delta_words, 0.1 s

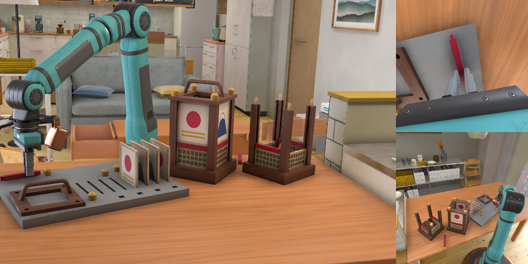R -480 470 1388, 0 100 0, -56 0 83, 12. Camera 519, 1 24 97, 100 -3 0

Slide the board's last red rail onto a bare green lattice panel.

R right 27 up 37 away 2 ccw 1 close 12
